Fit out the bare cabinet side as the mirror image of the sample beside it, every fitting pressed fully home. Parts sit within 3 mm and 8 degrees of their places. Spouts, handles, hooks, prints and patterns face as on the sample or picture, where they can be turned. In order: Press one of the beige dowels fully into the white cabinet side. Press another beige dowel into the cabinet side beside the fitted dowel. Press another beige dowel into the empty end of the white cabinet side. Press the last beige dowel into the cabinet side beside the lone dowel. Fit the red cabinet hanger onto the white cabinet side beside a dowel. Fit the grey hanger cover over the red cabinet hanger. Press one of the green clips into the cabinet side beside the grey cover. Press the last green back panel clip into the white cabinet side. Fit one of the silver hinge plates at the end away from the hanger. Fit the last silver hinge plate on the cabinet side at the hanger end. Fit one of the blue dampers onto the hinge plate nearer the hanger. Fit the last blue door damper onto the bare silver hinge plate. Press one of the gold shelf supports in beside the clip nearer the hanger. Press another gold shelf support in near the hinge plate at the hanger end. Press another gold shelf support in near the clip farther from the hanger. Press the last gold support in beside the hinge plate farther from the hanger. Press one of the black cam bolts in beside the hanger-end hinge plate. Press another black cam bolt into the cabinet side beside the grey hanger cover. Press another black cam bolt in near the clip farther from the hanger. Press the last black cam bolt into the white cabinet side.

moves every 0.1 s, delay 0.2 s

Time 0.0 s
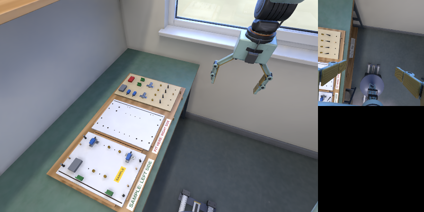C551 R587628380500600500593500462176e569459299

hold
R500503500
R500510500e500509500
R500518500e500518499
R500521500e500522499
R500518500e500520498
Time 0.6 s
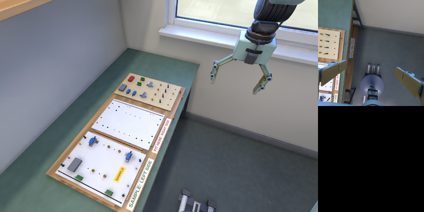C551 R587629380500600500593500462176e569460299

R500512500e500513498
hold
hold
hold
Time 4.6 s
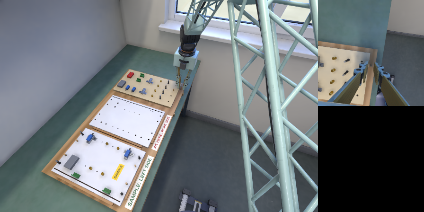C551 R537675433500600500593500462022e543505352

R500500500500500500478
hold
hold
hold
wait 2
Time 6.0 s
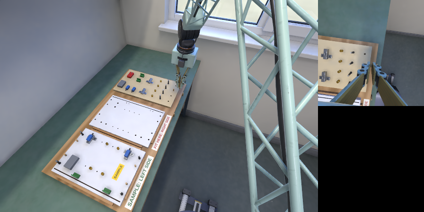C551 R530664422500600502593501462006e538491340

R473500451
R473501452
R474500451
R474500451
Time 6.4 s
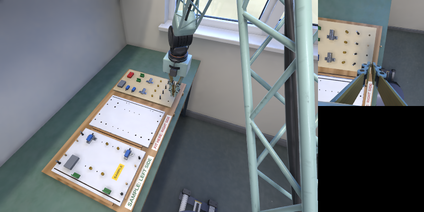C551 R518663401501600502592500462006e530482330

R474500451
R473501452
R473501452
R473501451
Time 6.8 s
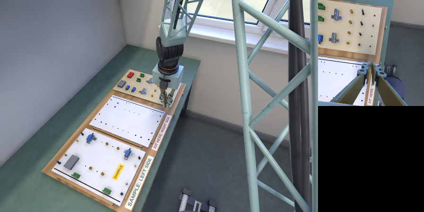C551 R507663379501600502592500462006e522476320

R475502453
R476505456
R480509464
R486512475
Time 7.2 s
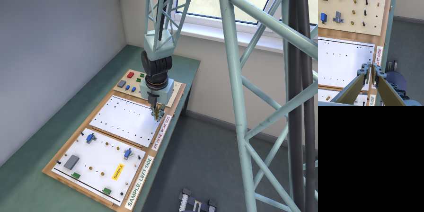C551 R497664361501600502592500462006e515472313

R493512486
R497509495
hold
R500501501
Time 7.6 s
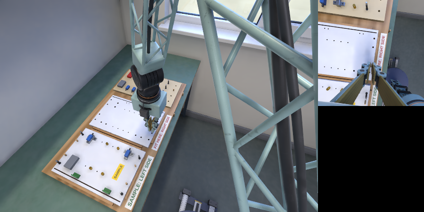C551 R490669348501600501592500462006e508473312

hold
hold
hold
R500503500
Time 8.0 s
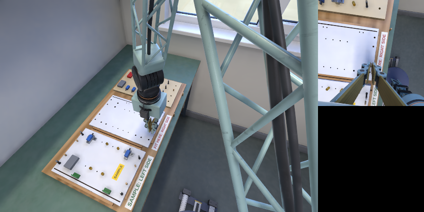C551 R490669349500600500592500462006e508474312

R500506500
R500508500
R500507499
R500508500
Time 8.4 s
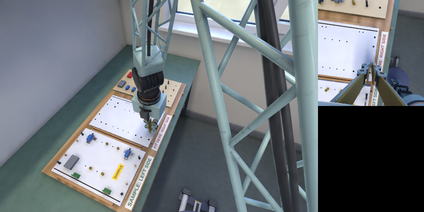C551 R490671349500600500592500462006e507475314

R500509500
R500512500
R500512500
R500513500
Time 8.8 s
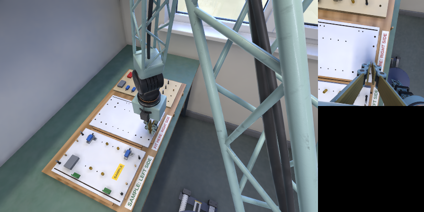C551 R490673349500600500592500462006e506477315

hold
R500509500
R500505499
R500503499
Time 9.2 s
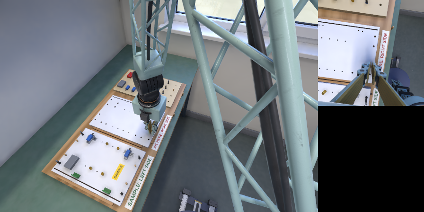C551 R490674349500600500592500462006e506477316

R500501499
hold
hold
R500501500500500500510
R500501500500500500509
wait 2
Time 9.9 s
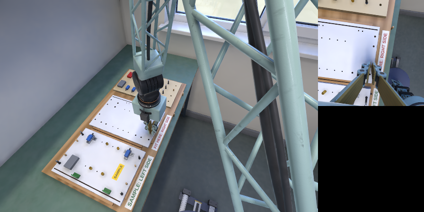C551 R490674349500600500592500462015e506477316

R500497499
R500492500
R501489500
R501489500
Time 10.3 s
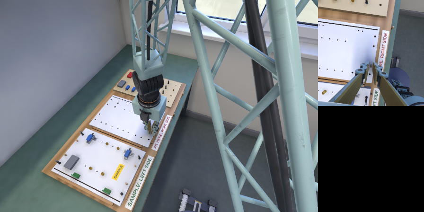C551 R490674348500600500592500462015e506477316

R500493500
hold
hold
R500500500
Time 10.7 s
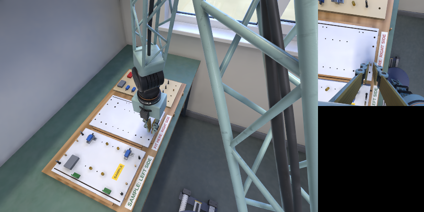C551 R490670349500600500592500462015e508474312

hold
R500500500500500500485
hold
hold
hold
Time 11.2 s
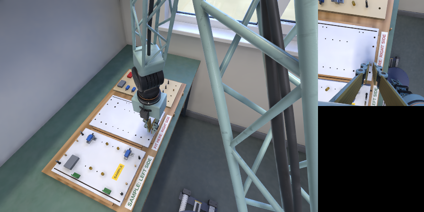C551 R490670349500600500592500462001e508474312

R500502500
R500506500
R500509500
R500511500
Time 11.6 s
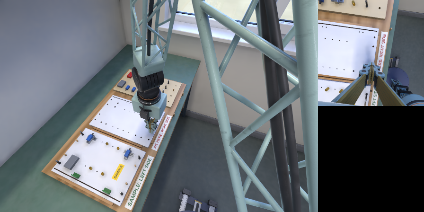C551 R490671349500600500592500462000e507475313

R500514500
R500517500
R500517499
R500515499
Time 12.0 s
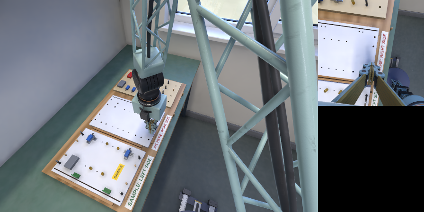C551 R490672349500600501592500462000e506476315

hold
hold
R500512500
R500506500
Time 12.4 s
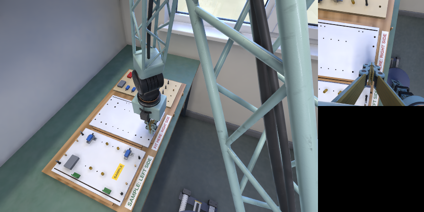C551 R490672349500600501592500462000e506476315

R500504500
R500503500
hold
hold
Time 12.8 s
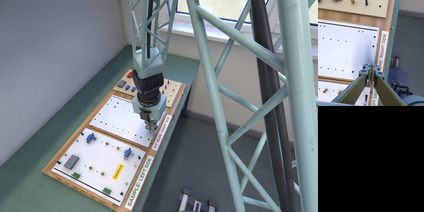C551 R490672349500600500592500462000e507476314

R501497501500500500516
R504490504
R515485515
R526487527
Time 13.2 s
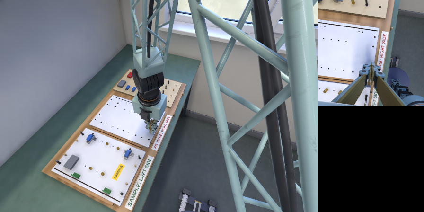C551 R491670349500600500592500462000e508474313

R533492535
R536496537
R537500539
R536503538
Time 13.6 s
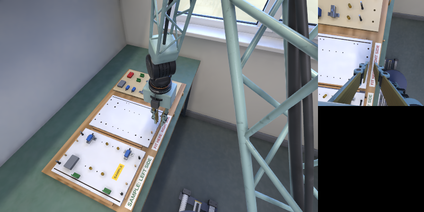C551 R504666363499600499593501462022e520474317

R534508535
R530512530
R520516521
R511517511
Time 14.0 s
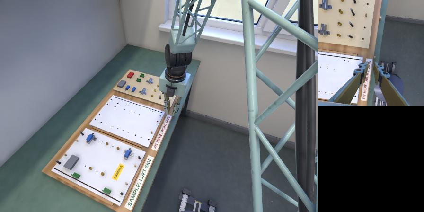C551 R517668377498600499592501462022e529477324

R504513504
R501506501
R500502500
hold
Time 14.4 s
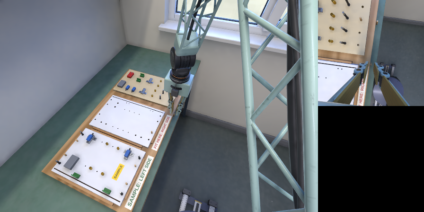C551 R522674381499600499592500462022e532483331

hold
hold
R500506500
R500512500
